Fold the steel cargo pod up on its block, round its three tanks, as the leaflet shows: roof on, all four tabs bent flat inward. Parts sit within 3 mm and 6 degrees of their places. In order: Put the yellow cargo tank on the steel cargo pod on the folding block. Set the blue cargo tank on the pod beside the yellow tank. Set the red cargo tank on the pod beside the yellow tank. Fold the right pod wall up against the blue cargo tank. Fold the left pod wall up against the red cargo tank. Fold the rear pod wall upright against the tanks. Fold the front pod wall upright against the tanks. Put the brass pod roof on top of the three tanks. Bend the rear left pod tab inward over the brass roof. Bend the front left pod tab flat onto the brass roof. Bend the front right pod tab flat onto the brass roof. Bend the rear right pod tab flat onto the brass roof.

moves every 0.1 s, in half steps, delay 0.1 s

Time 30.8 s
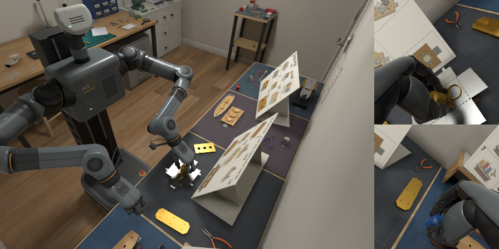C544 R462684336500600500583500444016t517528623i525561625m506561625r486542557e350630345 L504703387500600500417500556028t517477624i525435624m506431625r487458559e499650492

Lt499514500i501484501m500485500
Lt500508500i501491500r500500503
Rt500510497
hold
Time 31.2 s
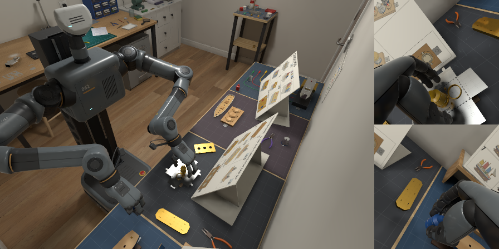C544 R462684336500600500583500444016t517528623i525561625m506561625r486542557e350630345 L504703387500600500417500556064t517494624i527413625m506413625r487460566e499650492

Li500499500
hold
R501498502 L500498500
R514500517 L500476500
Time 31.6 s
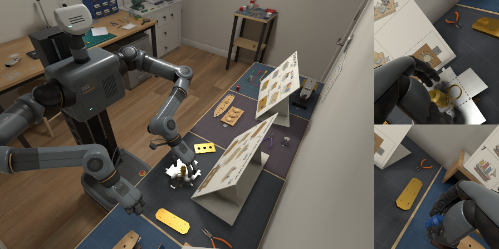C544 R462684336500600500583500444016t516528623i525561625m506561625r486542557e350630345 L504703387500600500417500556066t517494624i527412625m506412625r487460566e499650492

R531500538 L501450502
R549502560 L509436517500498500500e509466517
R561502576 L522438540500496500500e512466539
R567502584 L535458566500494500500e511474564
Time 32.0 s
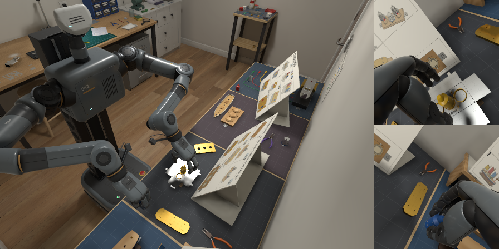C544 R467685343500600500583500444016t516528623i525561625m506561625r486542557e356634343 L505694389500600500417500555066t517494624i527412625m506412625r487460566e501646493

R567500584 L545486588502492501500e506484585
R568502582 L550500600501490502500e500484598
R566502582e590516512 L554502601500490500500
R555502568 L552502601500492500500
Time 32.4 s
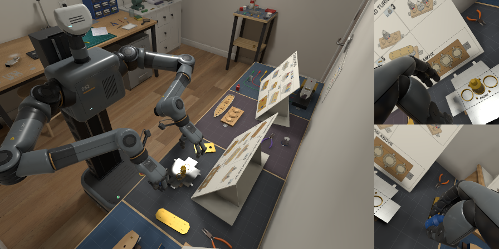C544 R482685361500600500583500444016t516528623i525561625m506561625r486542557e375641343 L513689406500600500414500550066t517494624i527412625m506412625r487460566e502642510

R541500552 L552500601502492501500
R521500527 L550500600502492501500
R504500507501498498500 L548500598500490500500e469464585
L550502598500490500500e463456577
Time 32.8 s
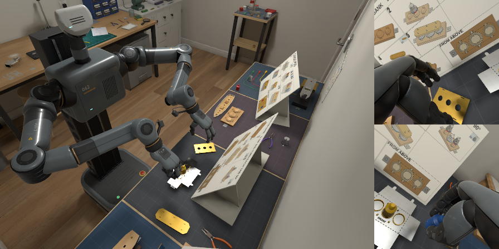C544 R491686372499600500583500444016t516528623i525561625m506561625r486542557e388642346 L525689428500600500411500545066t517494624i527412625m506412625r487460566e497637531

R498500499 L552500599500490500500
L552502599502492501500
R501500502 L552502601502492501500
L553502603500490500500
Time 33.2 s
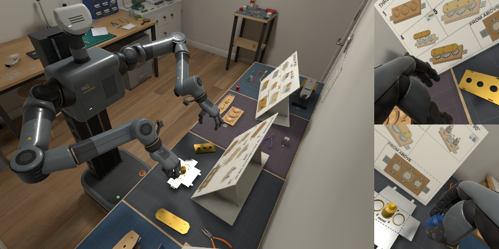C544 R491685372500600500583500445016t516528623i525561625m506561625r486542557e387642346 L536689449500600500408500539066t517494624i527412625m506412625r487460566e489628547

L552500601500490500500
L552500601500490500500
L552500601500492500500
L552502601500492500500
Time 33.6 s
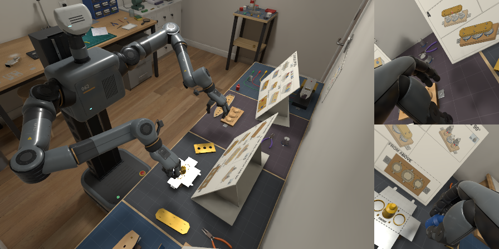C544 R491685373500600500584500445016t516528623i525561625m506561625r486542557e387642346 L547690471500600500405500532066t517494624i527412625m506412625r487460566e479620556

Rt502510498m500494497 L552502599500490500500
L552500599500490500500
L550500600502490501500
L550502600502490499500
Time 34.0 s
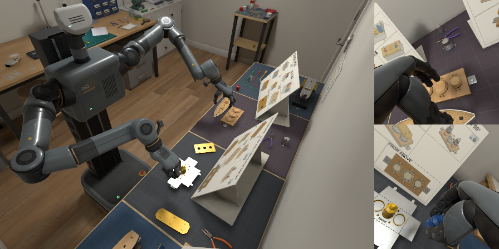C544 R491685372500600500584500445016t517528623i525561625m506561624r486542557e387642346 L558690493499600499403500526066t517494624i527412625m506412625r487460566e472614560

L552502601501492498500
L552502601500492500500
L554500601500490500500
L552500601500490500500
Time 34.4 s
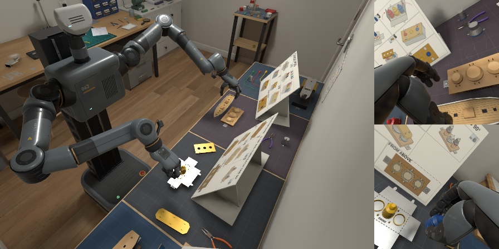C544 R491685372500600500584500445016t517528623i525561625m506561624r486542557e387642346 L569690515499600500402500520066t517494624i527412625m506412625r487460566e470612561

L550502600501490498500
L552502601502490499500
L552500601502492501500
L552500599500492500500
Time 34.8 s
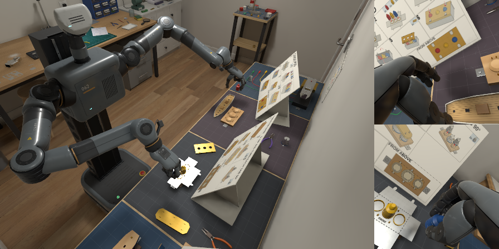C544 R491685372500600500584500445016t517528623i525561625m506561624r486542557e387642346 L580691537500600500401500512066t517494624i527412625m506412625r487460566e473615560

L553500597501490498500
L544500584502492499500
L532500561502494499500e530526477
L517500534
